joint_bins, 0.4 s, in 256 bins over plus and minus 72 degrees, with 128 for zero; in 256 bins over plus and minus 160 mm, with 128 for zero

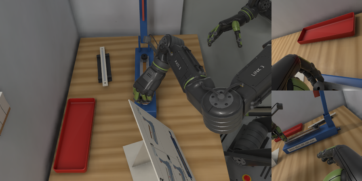R joints 2 15 -33 135 43 -68 54, 275 78 132, -34 81 -48, 94 34 -10, 96, tips 15 -12 123, 21 106 124, 4 106 125, -13 107 122, -28 104 102. L joints 46 79 -57 117 44 -98 113, 390 469 93, 1 -1 -100, -23 -97 1, 19, tips 14 -26 124, 25 -61 126, 7 -61 125, -10 -40 59, -21 -40 53. Torso joints 432. Base. Camera 26 915 839, 42 -47 -78, -78 -63 -5

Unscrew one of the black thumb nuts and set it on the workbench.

128 128 128 128 128 128 128 255 128 128 128 128 128 128 128 128 128 128 128 128 128 128 128 130 125 130 126 130 120 133 11 128 128 128 128 128 128 127 127 128 128 127 127 128 127 127 128 128 128 128
